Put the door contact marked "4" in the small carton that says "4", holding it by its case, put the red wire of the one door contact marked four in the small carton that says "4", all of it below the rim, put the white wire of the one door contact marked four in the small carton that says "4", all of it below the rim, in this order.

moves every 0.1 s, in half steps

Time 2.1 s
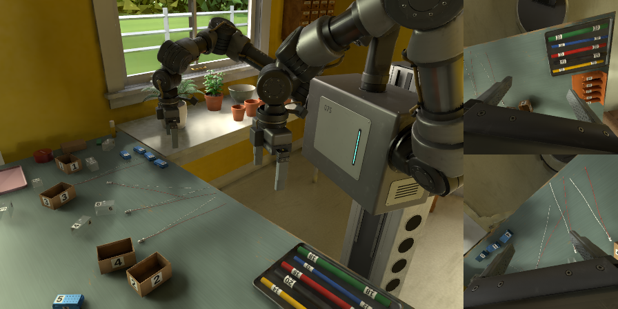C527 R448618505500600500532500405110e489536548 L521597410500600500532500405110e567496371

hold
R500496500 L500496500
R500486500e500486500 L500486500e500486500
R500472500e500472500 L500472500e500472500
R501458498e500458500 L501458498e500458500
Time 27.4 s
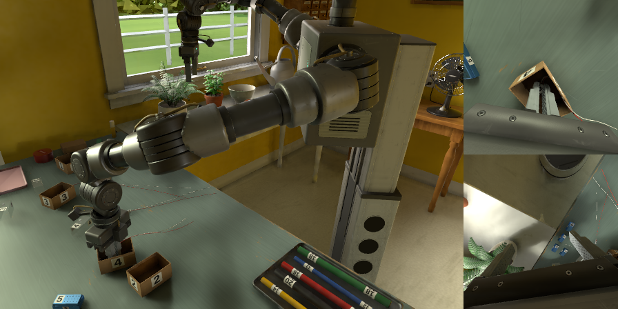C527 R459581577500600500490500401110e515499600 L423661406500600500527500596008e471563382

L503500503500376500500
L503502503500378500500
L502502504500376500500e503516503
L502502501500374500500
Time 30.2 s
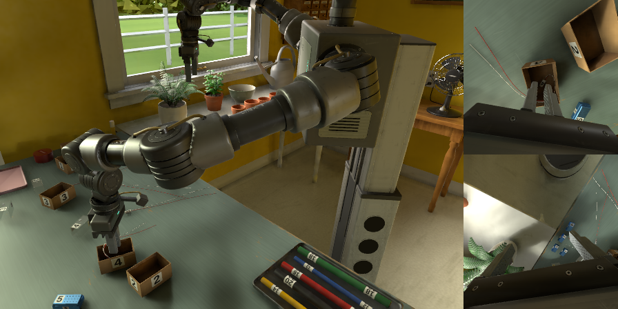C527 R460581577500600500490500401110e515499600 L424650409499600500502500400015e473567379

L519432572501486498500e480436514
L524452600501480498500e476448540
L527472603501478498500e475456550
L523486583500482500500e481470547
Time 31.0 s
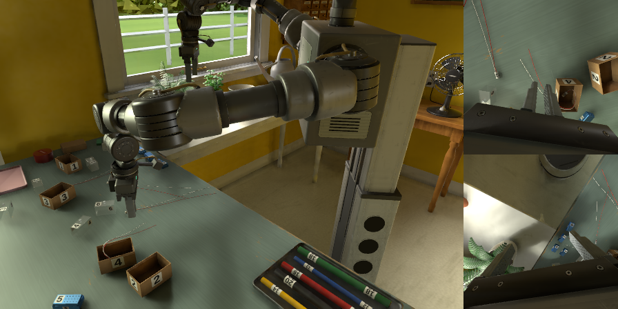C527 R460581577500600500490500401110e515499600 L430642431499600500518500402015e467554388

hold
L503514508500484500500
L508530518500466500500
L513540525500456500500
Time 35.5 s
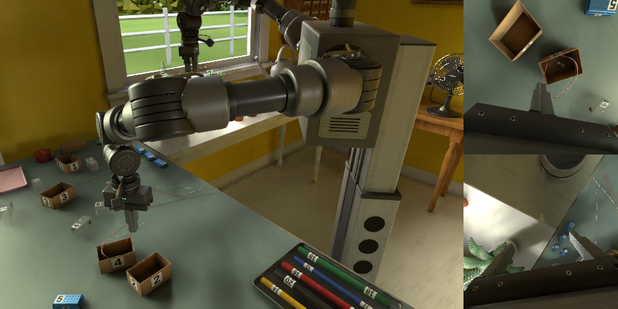C527 R460581577500600500490500401110e515499600 L435642414500600500404500526000e471544374

L490496457500626500500
L487496457500626500500
L484496460500626500500e501470496
L482498463499626502500e501480498
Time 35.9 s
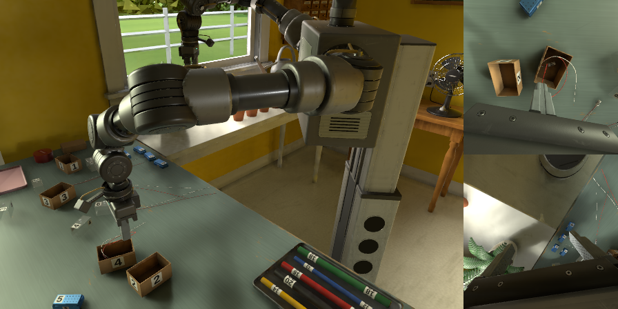C527 R460581577500600500490500401110e515499600 L432642405500600500456500590000e471540372

L481498473499626502500e500490500
L483500480500626500500e500502497
L482500487500626500500e499506504
L481504491500626500500e495508506
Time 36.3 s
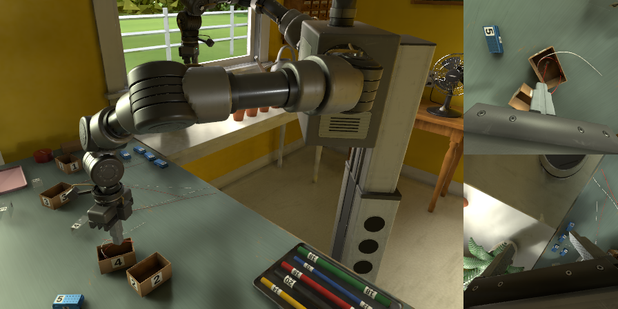C527 R460581577500600500490500401110e515499600 L428642402500600500537500593000e471539372

L483508496500626500500e495516509
L483512498500626500500e494516513
L483514501500628500500e493514518
L482516506500628500500e492518522
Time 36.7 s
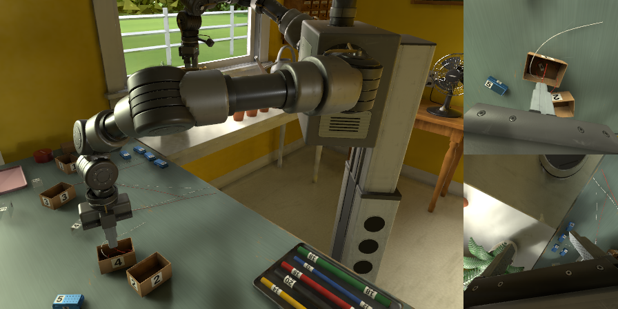C527 R460581577500600500490500401110e515499600 L425644402500600500594500534000e470541375

L485516508500610500500
L489514509502582501500
L492508506500552503500
hold
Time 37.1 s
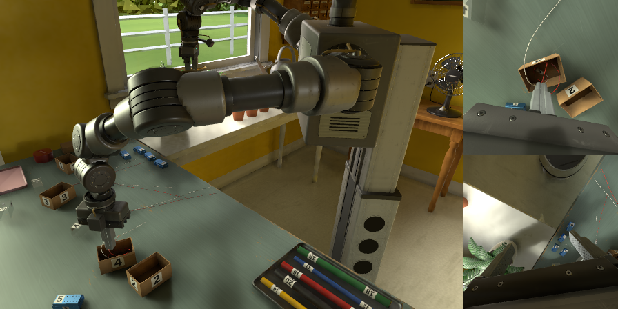C527 R460581577500600500490500401110e515499600 L423646403500600500599500487000e469543379

L499500502500508500500
hold
hold
hold
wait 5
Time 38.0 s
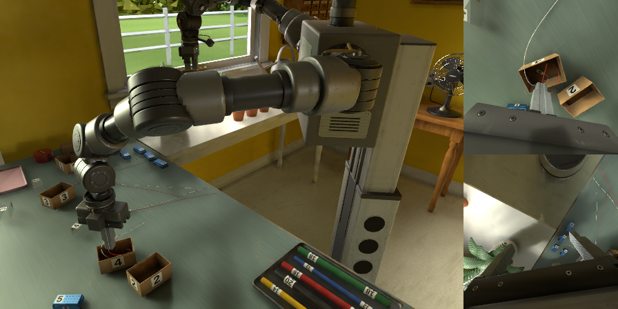C527 R460581577500600500490500401110e515499600 L423646403500600500599500483000e469543379

hold
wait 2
L492512509500548500500
L484524515500594500500
L484536515500608500500
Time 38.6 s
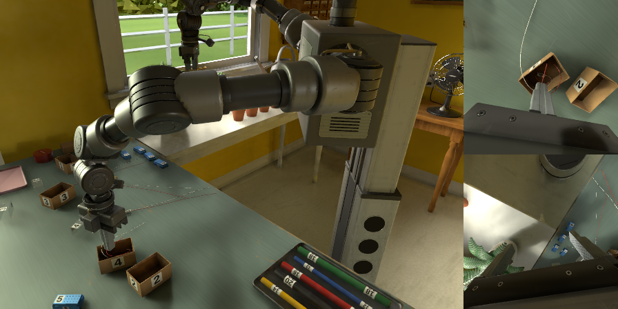C527 R460581577500600500490500401110e515499600 L421649405500600500585500448000e468543383

L488542511499592502500e488510545
L493544508499562502500e489506546
L493538502500522500500e493516536
L496528499500472500500
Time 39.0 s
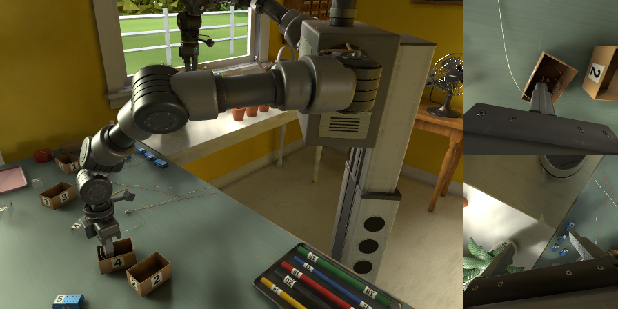C527 R460581577500600500490500401110e515499600 L419657406500600500564499423000e466545391

L504516498502422501500e506534478
L510506498502400501500e508528467
L511500496500412500500e512524468
L508498499500442500500e506524478
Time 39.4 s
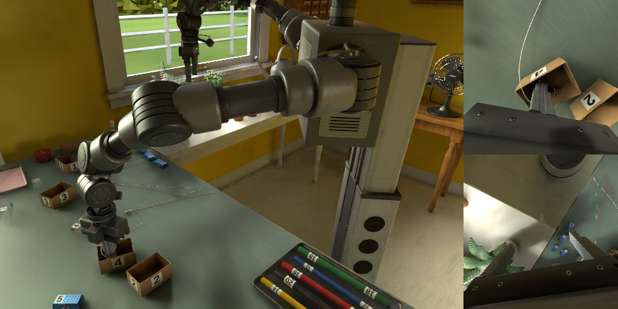C527 R460581577500600500490500401110e515499600 L421659406500600500595500470000e467551387

L504500501500474500500
L502500501
hold
hold
L501500498500500500500
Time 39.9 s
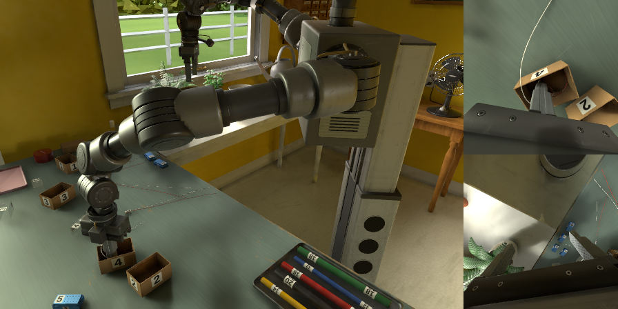C527 R460581577500600500490500401110e515499600 L421659406500600500597500477000e468553385

hold
L500500500
L500500500500500500520
hold
hold
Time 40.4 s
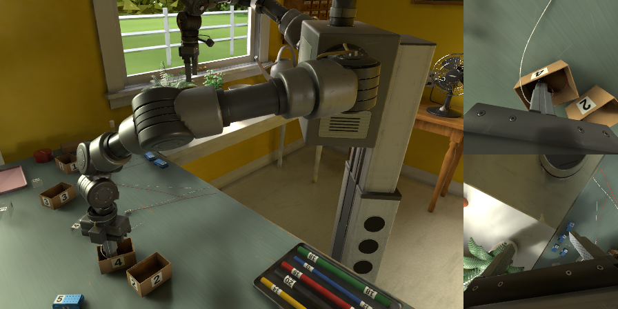C527 R460581577500600500490500401110e515499600 L421659406500600500597500477005e468553385

hold
hold
hold
L502498501500486500504
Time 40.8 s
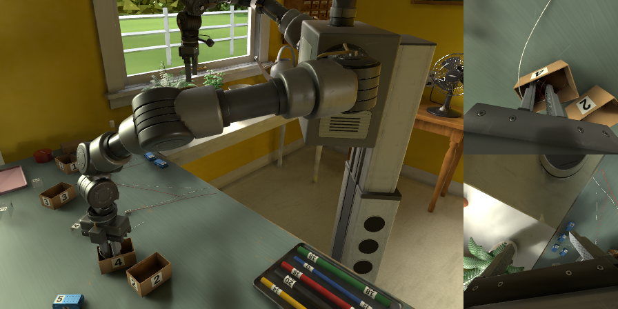C527 R460581577500600500490500401110e515499600 L421659406500600500597500477020e468553385

L506496502500446500500
L510488504500418500500
L507464504500426500500
L503440503500442500500
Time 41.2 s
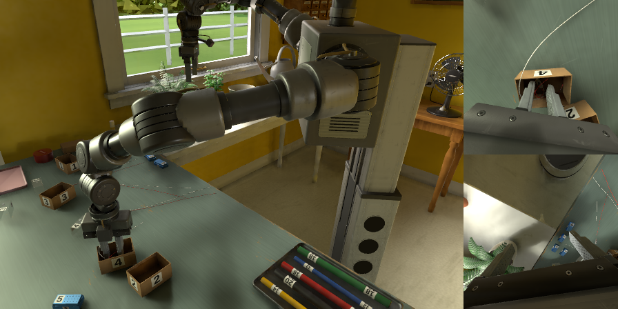C527 R460581577500600500490500401110e515499600 L422656406500600500598500518024e469553382

L500424503500430500500
L503432503500406500491
L502456504501388498500
L503480505501382498500
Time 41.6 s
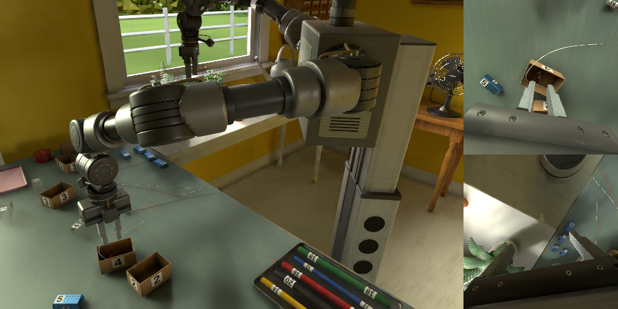C527 R460581577500600500490500401110e515499600 L423644407499600500580501560023e470548377

L502494507501378498500
L502496510500378500500e497506503
L504498511500378500500e493498508
L505496515500378500500e498494506
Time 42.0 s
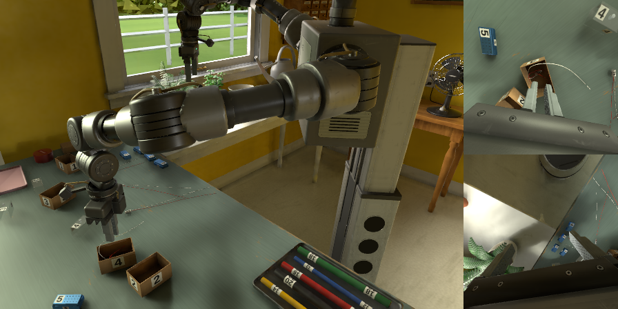C527 R459581577500600500490500401110e515499600 L423643409499600500501500600015e470550377

L507496517501378498500e498496506
L507498519501378498500e494496510
L506498521500378500500e496498510
L506498524500376500500e496496510
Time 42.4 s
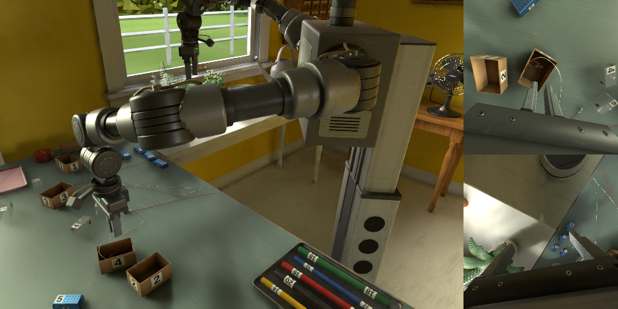C527 R460581577500600500490500401110e515499600 L424642412500600500427500569015e469550379

L506498524500378500500e493496515
L507498525501376498500e493498515
L508496531501378498500e493498518
L508498531500378500500e497500516
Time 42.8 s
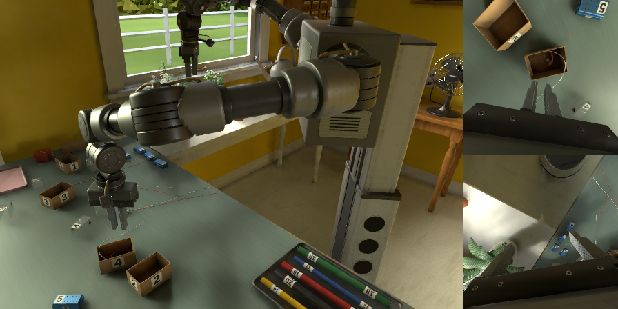C527 R460581577500600500490500401110e515499600 L425642416500600500400500504015e469549381

L508500533500378500500e494500519
L510500535500378500500e492498522
L511500536501378498500e492500522
L510496538501378498500e494498522
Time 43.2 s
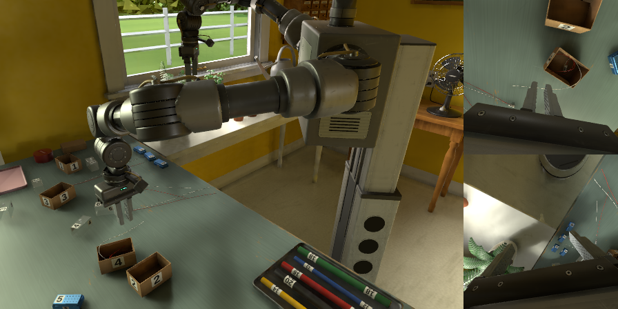C527 R460581577500600500490500401110e515499600 L427642423500600500429499430015e468549385

L511500539500376500500e497506521
L510500540500386500500
L509502532500410500500
L506500524500440500500
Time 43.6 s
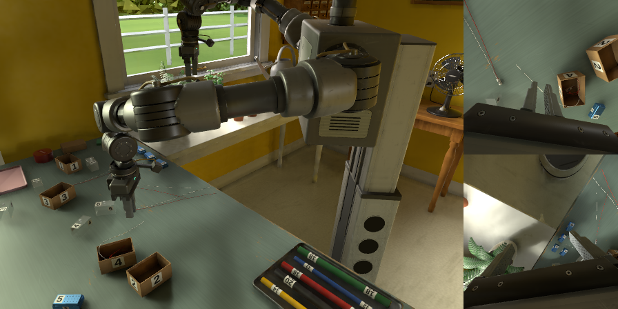C527 R460581577500600500490500401110e515499600 L429642431500600500505500400015e467551389

L504500511500470500500
hold
hold
L492510509500474500500
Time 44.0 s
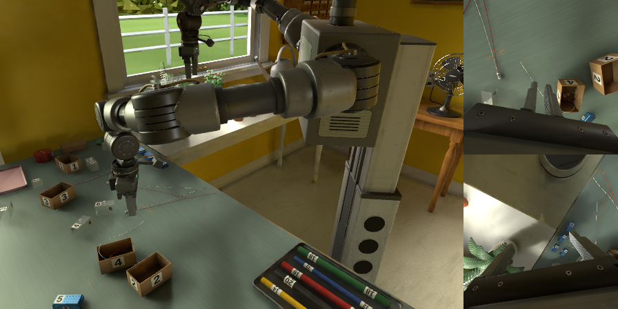C527 R460581577500600500490500401110e515499600 L430642432500600499519500402015e467552390

L486518519500446500500
L478528529502428501500e499546541
L477542530502432501500e508576546
L479562527500440500500e518596555
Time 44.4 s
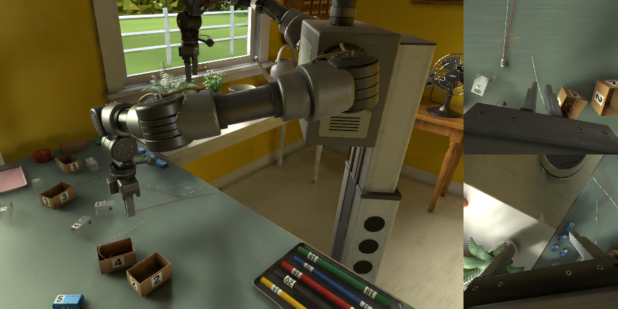C527 R460581577500600500490500401110e515499600 L426647437499600500556500417015e467561397

L490562515498460499500e518578550
L496550505500480500500e510544528
L497526500e503514508
Le502506501
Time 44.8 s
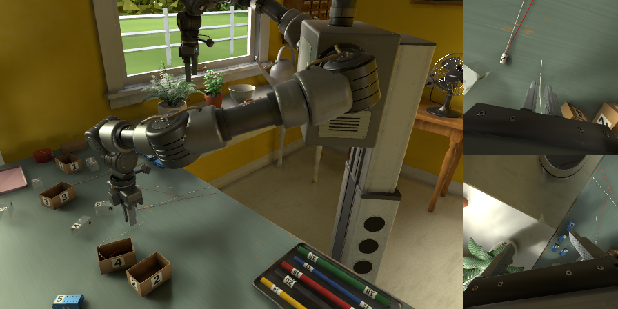C527 R459581577500600500490500401110e515499600 L424656439500600500570500429015e469571404

hold
hold
hold
L500520500
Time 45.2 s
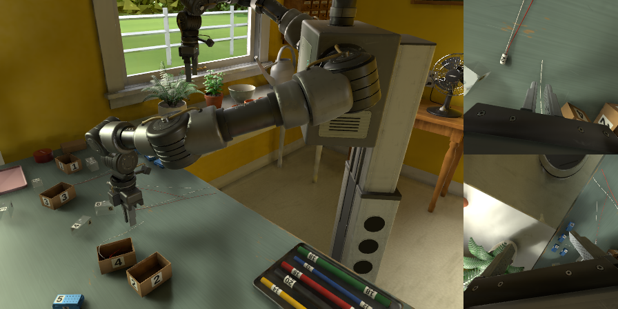C527 R460581577500600500490500401110e515499600 L424657439500600500570500428015e470571404

L502538501
L503540500
L500526500
hold
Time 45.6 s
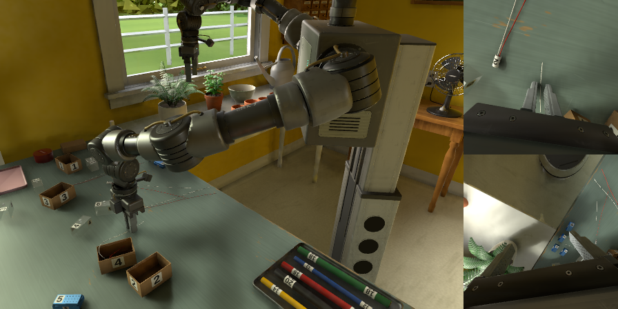C527 R460581577500600500490500401110e515499600 L424663439500600500570500428015e471574406

hold
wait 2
L500502500500500500485
L501496498500506500500
L502476491500532500500
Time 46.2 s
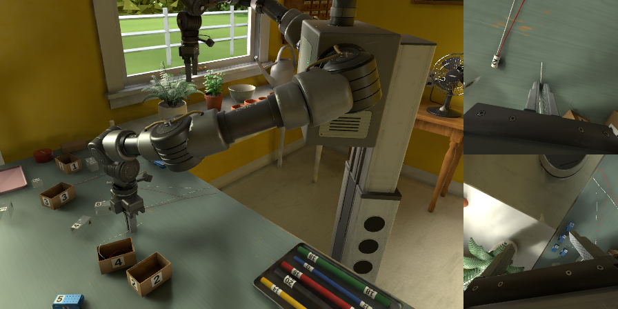C527 R460581577500600500490500401110e515499600 L424663439500600500569500428001e471574406

L504454483500564500500
L508442472500596500500e489450443
L513442464500616500500e486426437
L517450456500626500500e486412437
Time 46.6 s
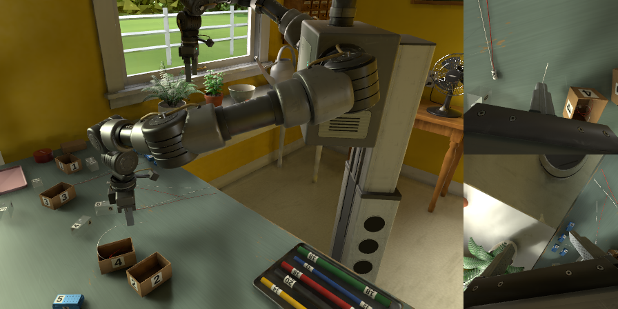C527 R459581577500600500490500401110e515499600 L425655436499600500529500404000e468566397

L518458455498628499500e493424444
L518466452498628499500e500440448
L516468453498628499500
L515472452500628500500
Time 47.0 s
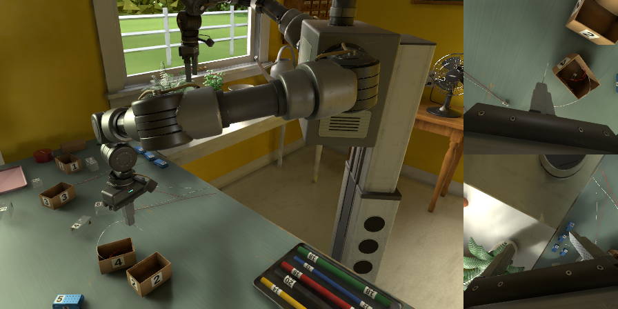C527 R459581577500600500490500401110e515498600 L429646426499600500438499421000e468553386

L515476452500630500500
L512482455500628500500
L511488457498628499500
L508494457498628499500
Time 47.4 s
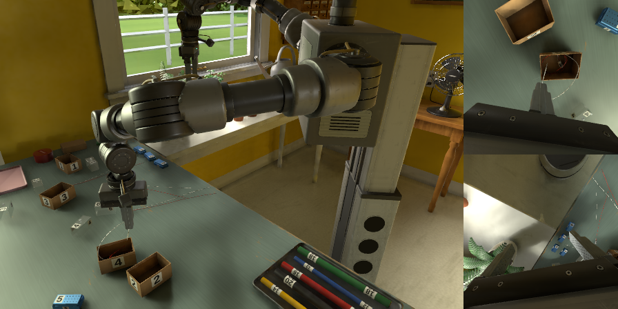C527 R460581577500600500490500401110e515498600 L431642417500600500400500496000e469546378

L505496454500628500500
L502498454500628500500
L498498456500628500500e505466485
L493496459500628500500e504470490
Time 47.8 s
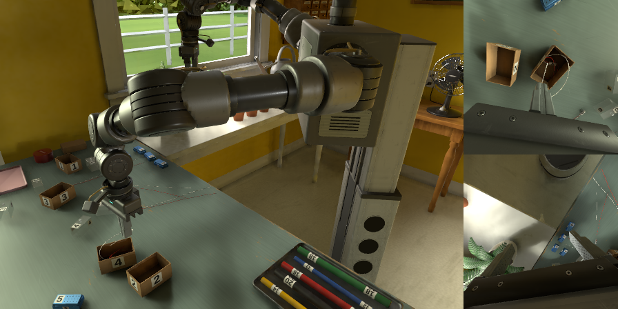C527 R460581577500600500490500401110e515499600 L432642409500600500424500565000e471540373

L492496464500628500500e505484488
L490498472500628500500e504496490
L487500481499630502500e500496497
L485504490499628502500e496504502
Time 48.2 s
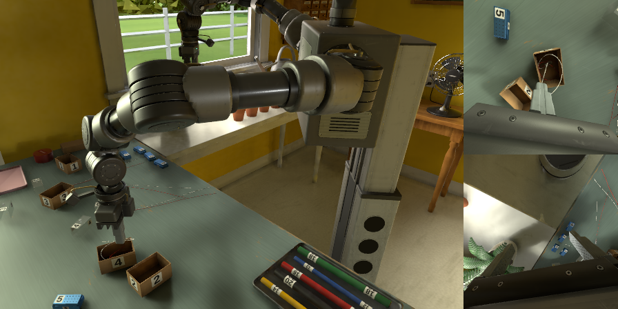C527 R460581577500600500490500401110e515499600 L430642402500600500511500599000e472538372

L484504494500630500500e496508510
L484510497500628500500e495512509
L483512498500630500500e494518510
L482516503500630500500e491522516
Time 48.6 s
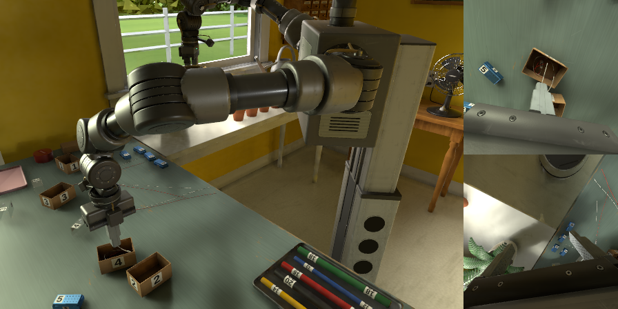C527 R460581577500600500490500401110e515499600 L427643402500600500583500556000e471540374

L481518507500624500500e490520523
L483516507500600500500
L489510506500570500500
L493504505502536501500
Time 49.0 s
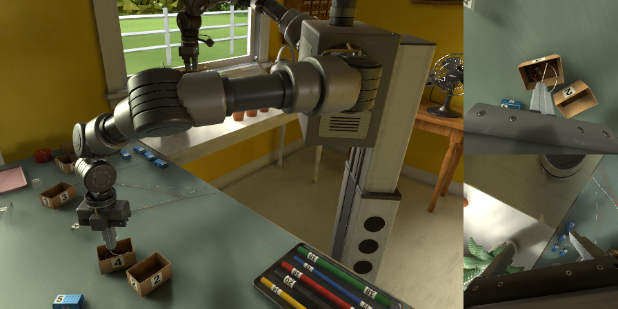C527 R459581577500600500490500401110e515499600 L423646403500600500600500491000e469543378

L497500503502514501500
hold
L501500498
hold
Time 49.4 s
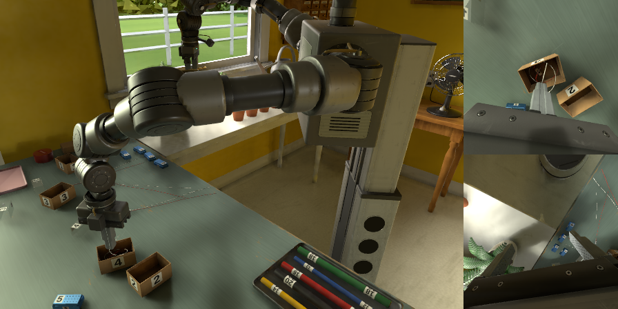C527 R460581577500600500490500401110e515499600 L423646403500600500599500485000e469542379

hold
hold
hold
hold
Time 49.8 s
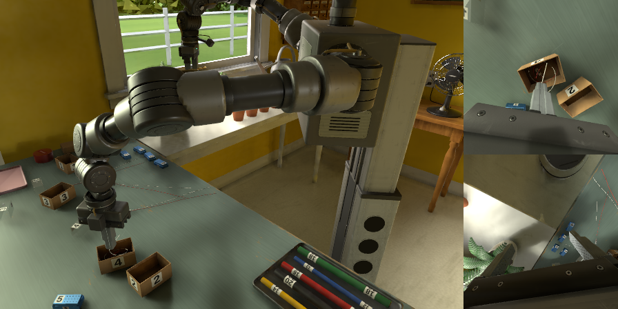C527 R460581577500600500490500401110e515499600 L423646403500600500599500485000e469542378

hold
hold
hold
hold
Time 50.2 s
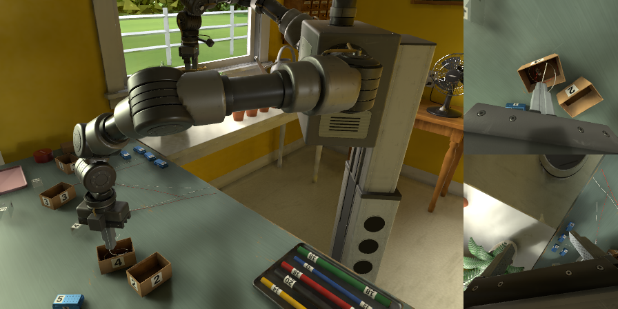C527 R460581577500600500490500401110e515499600 L423646403500600500599500485000e469542378

hold
hold
L492514506500544500500
L484532513500584500500
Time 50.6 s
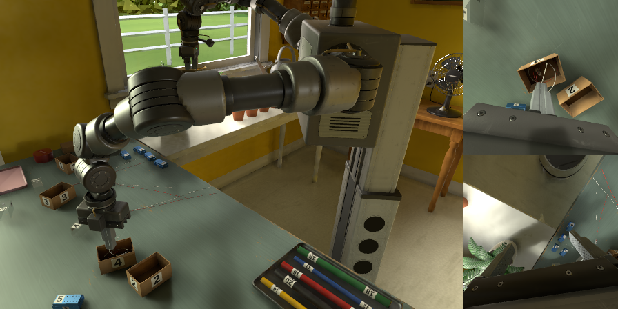C527 R460581577500600500490500401110e515499600 L423647403500600500597500478000e469543379

L483546514499602502500
L487548509499586502500
L490542505
L492534501500506500500
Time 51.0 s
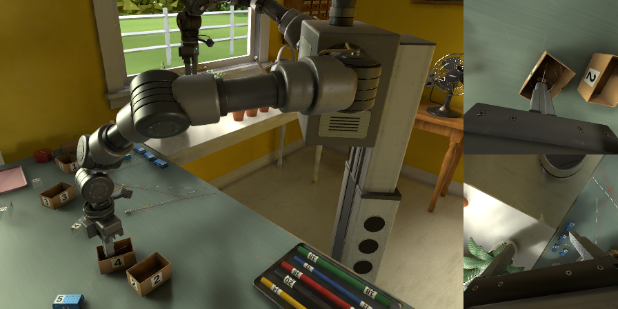C527 R459581577500600500490500401110e515499600 L420656405500600500570500429000e467547388

L498520499500452500500
L507510501500416500500
L511502499500414500500
L510500501500438500500
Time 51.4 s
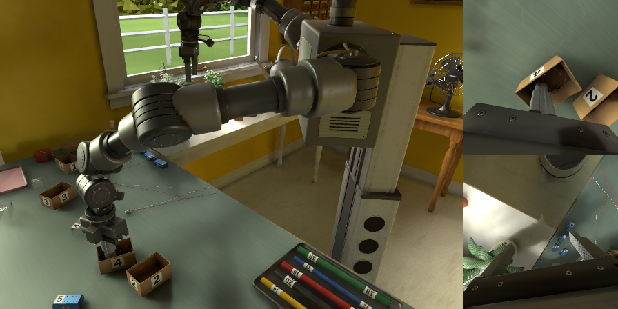C527 R460581577500600500490500401110e515499600 L421659405500600500593500464000e468552387

L506500500500466500500
hold
hold
hold
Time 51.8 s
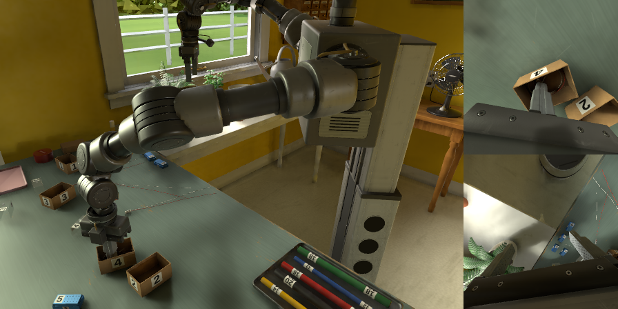C527 R460581577500600500490500401110e515499600 L421659405500600500598500478000e468553386

L500498500500502500520
hold
hold
hold
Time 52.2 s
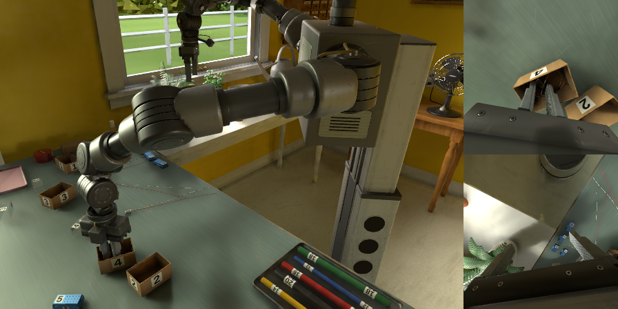C527 R460581577500600500490500401110e515499600 L421659405500600500597500477020e468552386

hold
hold
L503500503500474500504
L506496505500430500500
